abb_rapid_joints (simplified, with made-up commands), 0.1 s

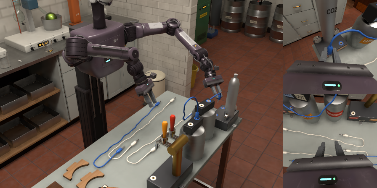R joints 125 32 -119 121 -60 -8 -14, 497 -84 213, 47 9 -88, 19 -98 1, 32. L joints 93 60 -117 80 -15 11 -97, 691 311 132, 67 -40 -63, -56 -83 -6, 16. Torso joints 763. Base. Camera 1248 -1088 1041, -54 66 -52, 78 63 -2
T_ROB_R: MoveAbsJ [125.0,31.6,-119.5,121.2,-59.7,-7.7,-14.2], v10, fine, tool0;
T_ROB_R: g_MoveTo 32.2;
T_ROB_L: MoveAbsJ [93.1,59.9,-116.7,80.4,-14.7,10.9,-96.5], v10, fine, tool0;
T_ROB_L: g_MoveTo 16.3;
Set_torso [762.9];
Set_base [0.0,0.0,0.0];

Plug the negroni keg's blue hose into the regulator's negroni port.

T_ROB_L: MoveAbsJ [85.1,60.5,-113.6,77.4,-0.6,12.1,-95.1], v400, fine, tool0;
T_ROB_L: g_MoveTo 0.1;
Set_base [-0.1,0.2,0.0];
